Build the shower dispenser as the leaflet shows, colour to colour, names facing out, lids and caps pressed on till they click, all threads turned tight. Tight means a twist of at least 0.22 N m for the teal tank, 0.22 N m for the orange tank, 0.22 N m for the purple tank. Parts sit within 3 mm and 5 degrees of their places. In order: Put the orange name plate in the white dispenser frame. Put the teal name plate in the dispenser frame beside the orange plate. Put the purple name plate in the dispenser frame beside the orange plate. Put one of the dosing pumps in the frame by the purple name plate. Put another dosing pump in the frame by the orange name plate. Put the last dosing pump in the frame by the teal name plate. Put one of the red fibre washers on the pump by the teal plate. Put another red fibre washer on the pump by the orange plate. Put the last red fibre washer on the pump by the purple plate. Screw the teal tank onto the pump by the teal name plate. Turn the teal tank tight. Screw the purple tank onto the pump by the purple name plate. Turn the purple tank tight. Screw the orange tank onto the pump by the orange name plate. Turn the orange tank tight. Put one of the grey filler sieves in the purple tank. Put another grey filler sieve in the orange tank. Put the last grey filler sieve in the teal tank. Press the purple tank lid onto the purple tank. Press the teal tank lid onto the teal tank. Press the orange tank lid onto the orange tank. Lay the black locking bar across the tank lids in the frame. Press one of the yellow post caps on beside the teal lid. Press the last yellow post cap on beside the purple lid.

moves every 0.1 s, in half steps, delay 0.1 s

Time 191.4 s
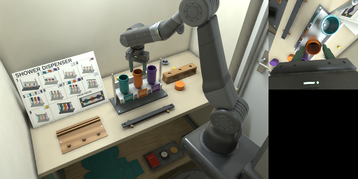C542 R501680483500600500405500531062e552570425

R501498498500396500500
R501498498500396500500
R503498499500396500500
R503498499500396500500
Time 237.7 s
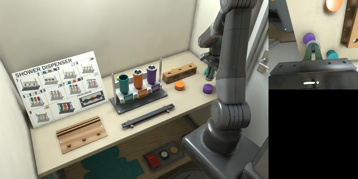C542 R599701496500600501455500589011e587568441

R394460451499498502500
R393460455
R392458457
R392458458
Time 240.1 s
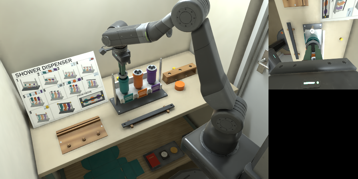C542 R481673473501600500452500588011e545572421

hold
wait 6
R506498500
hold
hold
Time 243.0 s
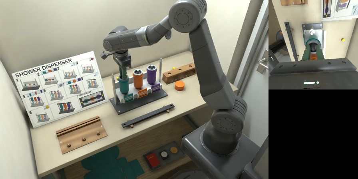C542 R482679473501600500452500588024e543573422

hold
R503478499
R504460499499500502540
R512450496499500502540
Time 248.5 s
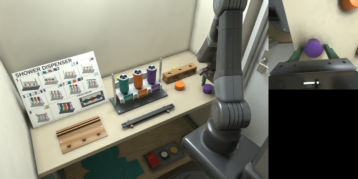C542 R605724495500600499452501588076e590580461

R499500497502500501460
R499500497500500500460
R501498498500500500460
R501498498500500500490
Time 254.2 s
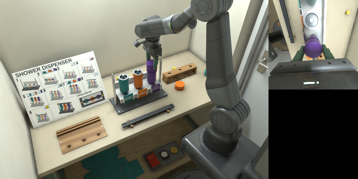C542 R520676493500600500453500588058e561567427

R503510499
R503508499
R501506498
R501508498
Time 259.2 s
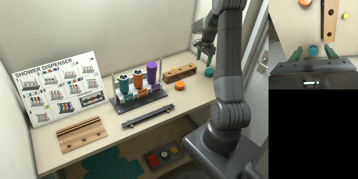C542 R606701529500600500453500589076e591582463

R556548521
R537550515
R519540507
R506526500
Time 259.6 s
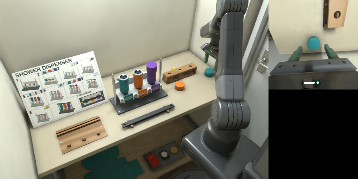C542 R617712534500600499453500588076e596589471

R501512498
hold
hold
hold
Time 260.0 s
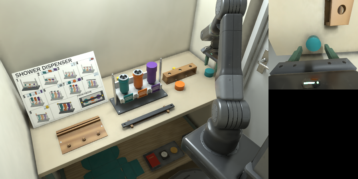C542 R617714534500600500453500589076e596590472

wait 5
R497498497
hold
hold
hold
R499510497
R499522497
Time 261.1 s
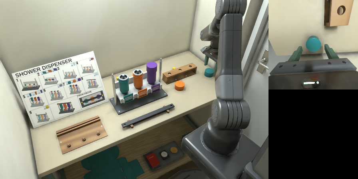C542 R617714534500600500453500589076e596590472

R499534497
R499536497
R499530496
R501518498
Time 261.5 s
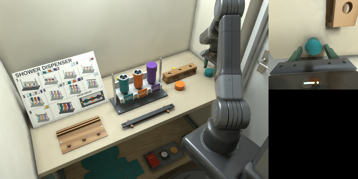C542 R617722534500600500453500589076e596594476

hold
R499500497
R499498497500500500460
R499498497500500500460
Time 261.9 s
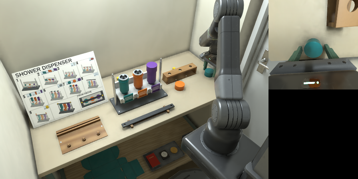C542 R617724534500600500453500589076e596595477

R501498498500500500460
R499498497502500501460
R499498497502500501490
R499498496500500500490
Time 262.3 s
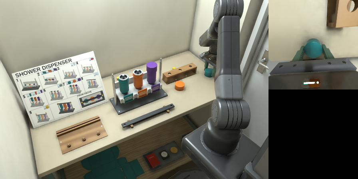C542 R617724534500600500453500589058e597595476

R501498498500500500490
R501498498
hold
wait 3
R499480497
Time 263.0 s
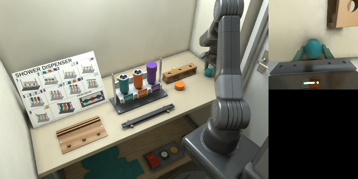C542 R617724534500600500453500589058e597595476

R496460494
R486444485
R473438474
R458438462
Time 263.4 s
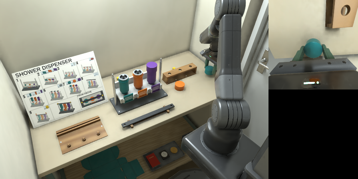C542 R615715532500600500454500589058e595587469

R444444449
R430444440
R421442435
R415440433
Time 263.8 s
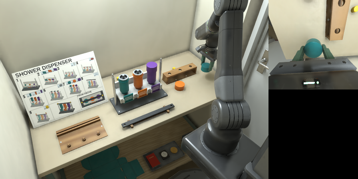C542 R602703521500600501453500589058e587576455

R415440435
R413442438
R411442440
R409440443
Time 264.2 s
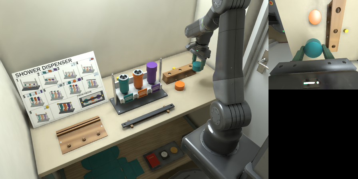C542 R585692509500600501453500588058e582569442

R409440445
R406440447
R405440450
R404442454497498501500
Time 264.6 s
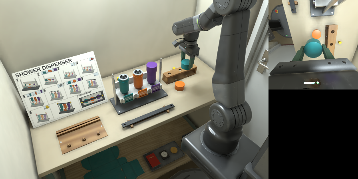C542 R566679497501600501453500589058e579563425

R403444456
R400452459
R399462461
R394476464
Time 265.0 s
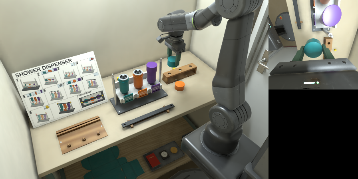C542 R542666487501600500453500588058e576561414

R389486466
R386492467
R383494470
R380494473
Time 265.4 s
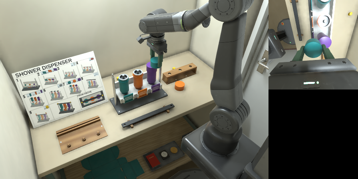C542 R518663479501600500453500588058e568563415

R381494476
R393496480499498502500
R406502484
R423512490
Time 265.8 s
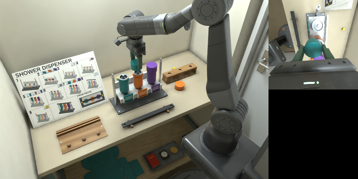C542 R494662475501600500452500588058e555567418

R439522494
R461536495
R480544497
R494538498
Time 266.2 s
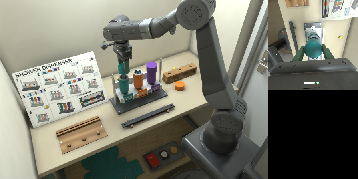C542 R482669473500600500452501588058e546571420

R501526498
R504512499
hold
hold
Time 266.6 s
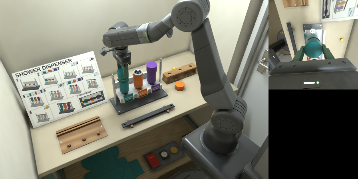C542 R482674473500600500452500588058e545572421

R503498499
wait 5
R504498499
R506498500
hold
hold
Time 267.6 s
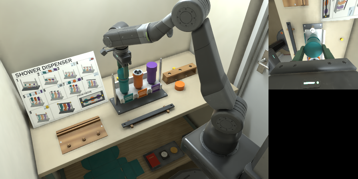C542 R482674473500600500452500588058e545572421

hold
R503500499
R502504501
R502508501
R503508499
R503508499
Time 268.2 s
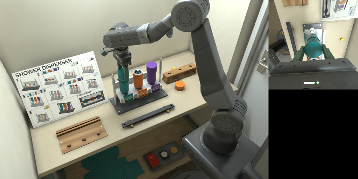C542 R482675474500600500452500588058e545572421

R501508498502500501500
R503512499
R503510499
R503508499
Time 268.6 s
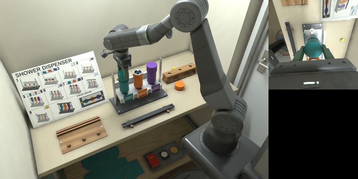C542 R482678474500600500452500588058e544573422

R503508499
R503508499
R503508499
R503512499
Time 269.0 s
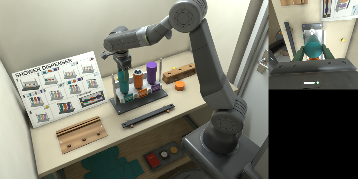C542 R482679474500600500452500588058e543573422

R503516499
R504520499
R504524499
R502500501
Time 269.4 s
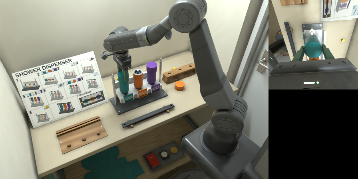C542 R482679473500600500452500588058e543573422

hold
hold
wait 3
R504500499498500499512
hold
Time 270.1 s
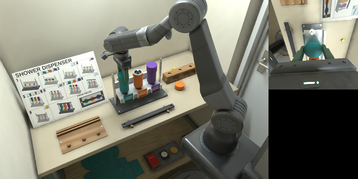C542 R482679474500600500452499588058e543573422

hold
hold
R503498499500500500500
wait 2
R503476499
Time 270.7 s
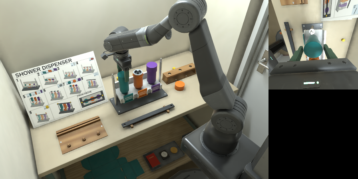C542 R482679474500600500452500588070e543573422

R503456499500500500506
R506444500
R514444503
R531452509
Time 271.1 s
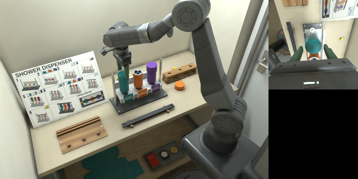C542 R482672474500600500452500588071e546572421

R547462516
R572476525
R593488532
R606492536
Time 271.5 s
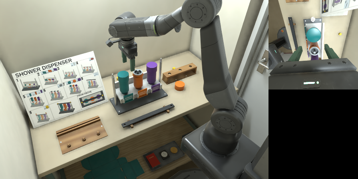C542 R495664478500600500452500588076e557567419

R612494538
R615496540
R615496540
R610496536
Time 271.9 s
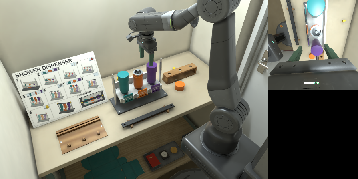C542 R515663486500600500452500588076e566564419

R601498533
R583500529
R567510525
R562538522
